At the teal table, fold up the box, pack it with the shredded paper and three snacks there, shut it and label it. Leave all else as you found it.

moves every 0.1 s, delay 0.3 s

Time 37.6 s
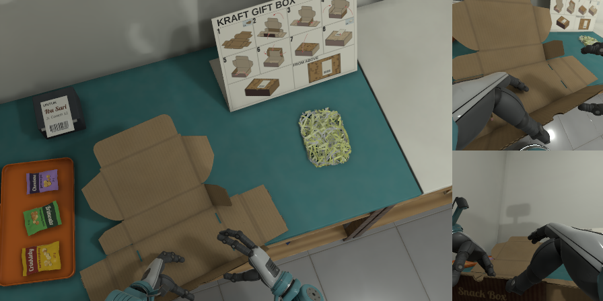C567 R501808314410538521488431571096t517491623i521606624m504606625e589792233 L475823303572570497532462413096t516511624i521402626m508387622e428793214

Lt500490501
Rt499499500 Lt500492500
Rt499496500
hold
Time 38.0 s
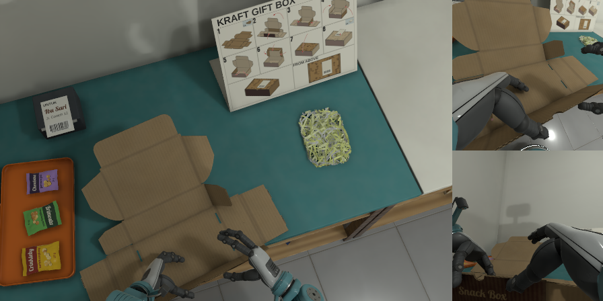C567 R501808314410538521488431571096t516493623i521606624m504606625e589792233 L475823303572570497533463413096t517504624i521402626m508387622e428793214

Rt500497500
hold
Rt500499500
hold
hold
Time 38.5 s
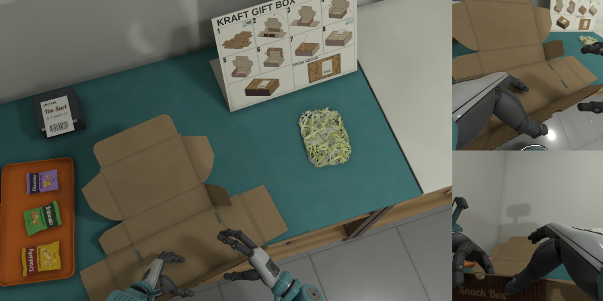C567 R501808314410538521488431571096t515488623i521606624m504606625e589792233 L475823303572570497533463413092t518501624i521402626m508387622e428793214

R493503501501497502500
R486506501502495503500e485506505
R483506501501494502500e484506508
R484504503501494501500e490504513
R487499508500495500500
R490496513498496498500
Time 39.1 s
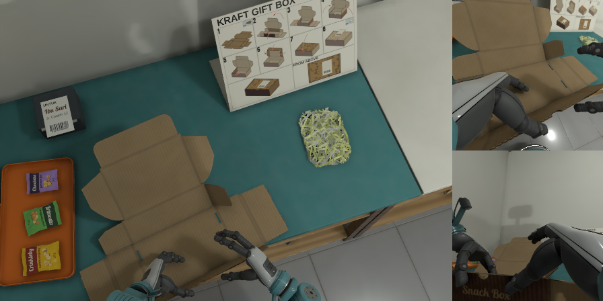C567 R497810314408535517486429569096t515488623i521606624m504606625e585794235 L475823303572570497533463413092t518501624i521402626m508387622e428793214

R490495515497497497500 Lt499497500
R491495515498498497500t500505502 Lt500494499
R494497511t500507502 Lt501494499
Rt500510503
